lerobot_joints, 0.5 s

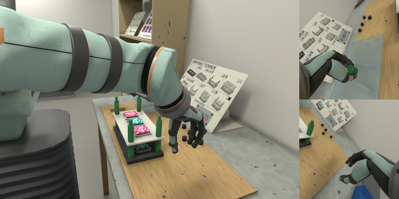R joints 98 117 -98 121 105 -48 29, 432 -425 209, 0 0 -100, 99 16 0, 36, tips 12 15 105, 20 64 106, 6 64 105. L joints 71 59 -69 89 89 -50 23, 594 183 74, 0 0 -100, -79 61 0, 17, tips 13 -24 104, 20 -53 106, 5 -53 105. Torso joints 228. Base. Camera 228 -714 450, 35 86 -37, 93 -37 3
{"right_j1.pos": 97.9, "right_j2.pos": 117.3, "right_j3.pos": -97.8, "right_j4.pos": 120.6, "right_j5.pos": 104.5, "right_j6.pos": -47.6, "right_j7.pos": 28.8, "right_grip.pos": 45, "right_thumb_x.pos": 12.1, "right_thumb_y.pos": 14.8, "right_thumb_z.pos": 104.7, "right_index_x.pos": 20.1, "right_index_y.pos": 63.7, "right_index_z.pos": 105.5, "right_middle_x.pos": 5.7, "right_middle_y.pos": 63.9, "right_middle_z.pos": 105.4, "left_j1.pos": 71.1, "left_j2.pos": 58.9, "left_j3.pos": -68.9, "left_j4.pos": 88.8, "left_j5.pos": 89.3, "left_j6.pos": -50.4, "left_j7.pos": 23.3, "left_grip.pos": 21, "left_thumb_x.pos": 12.5, "left_thumb_y.pos": -23.9, "left_thumb_z.pos": 104.3, "left_index_x.pos": 20.1, "left_index_y.pos": -53.2, "left_index_z.pos": 105.7, "left_middle_x.pos": 5.0, "left_middle_y.pos": -53.0, "left_middle_z.pos": 105.1, "t1.pos": 228.5, "forward.pos": 0.0, "left.pos": 0.0, "turn_left.pos": 0.0}

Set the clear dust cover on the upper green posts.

{"right_j1.pos": 97.9, "right_j2.pos": 117.3, "right_j3.pos": -97.9, "right_j4.pos": 120.6, "right_j5.pos": 104.5, "right_j6.pos": -47.5, "right_j7.pos": 28.8, "right_grip.pos": 46, "right_thumb_x.pos": 12.2, "right_thumb_y.pos": 14.6, "right_thumb_z.pos": 104.7, "right_index_x.pos": 20.1, "right_index_y.pos": 63.8, "right_index_z.pos": 105.5, "right_middle_x.pos": 5.7, "right_middle_y.pos": 64.0, "right_middle_z.pos": 105.4, "left_j1.pos": 80.1, "left_j2.pos": 62.7, "left_j3.pos": -67.3, "left_j4.pos": 96.6, "left_j5.pos": 95.9, "left_j6.pos": -60.8, "left_j7.pos": 33.1, "left_grip.pos": 2, "left_thumb_x.pos": 14.5, "left_thumb_y.pos": -41.3, "left_thumb_z.pos": 98.3, "left_index_x.pos": 18.4, "left_index_y.pos": -43.8, "left_index_z.pos": 102.3, "left_middle_x.pos": 4.7, "left_middle_y.pos": -45.7, "left_middle_z.pos": 101.6, "t1.pos": 228.6, "forward.pos": 0.1, "left.pos": 0.0, "turn_left.pos": 0.0}
